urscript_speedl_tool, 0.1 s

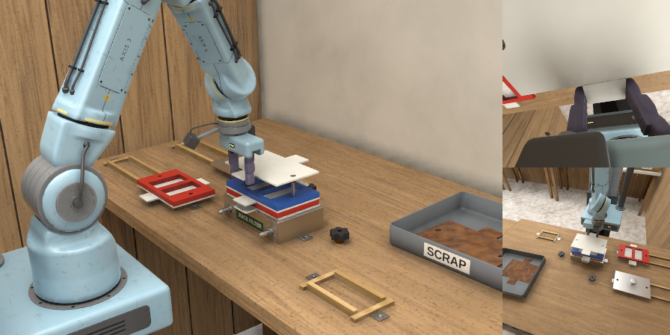R -56 508 1347, 0 100 0, 57 0 -82, 43. Base. Camera 634, -2 35 94, 100 5 0

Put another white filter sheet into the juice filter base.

speedl(in_tool([-0.008, 0.000, 0.079, 0.00, 0.00, 0.00]), a=5)
rq_move(138)
set_base([0.000, 0.000, 0.00])
